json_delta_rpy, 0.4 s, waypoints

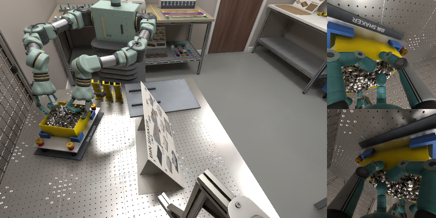R 730 -146 132, 43 9 -90, -54 82 -17, 10, tips 0 -1 148, 17 10 108, -16 10 108. L 728 21 131, 43 -6 -90, 51 84 19, 11, tips 0 2 148, 17 -9 108, -16 -10 108. Base. Camera 1279 431 767, -72 -4 -69, -12 99 6

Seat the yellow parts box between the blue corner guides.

{"right": {"position": {"x": -3.4, "y": 16.1, "z": 15.0}, "rotation": {"roll": 1.0, "pitch": 0.1, "yaw": 1.1}, "grip": 0.18, "thumb": {"thumb_x": 0.0, "thumb_y": 25.1, "thumb_z": -18.1}, "index": {"index_x": -0.2, "index_y": 0.2, "index_z": 0.2}, "middle": {"middle_x": 0.1, "middle_y": 0.0, "middle_z": -0.1}}, "left": {"position": {"x": -3.3, "y": -15.6, "z": 16.7}, "rotation": {"roll": -1.0, "pitch": 0.1, "yaw": -1.7}, "grip": 0.18, "thumb": {"thumb_x": 0.0, "thumb_y": -25.5, "thumb_z": -19.6}, "index": {"index_x": 0.1, "index_y": -0.1, "index_z": 0.0}, "middle": {"middle_x": -0.1, "middle_y": -0.1, "middle_z": -0.1}}, "base": {"forward": 0.1, "left": -0.1, "turn_left": 0.0}}
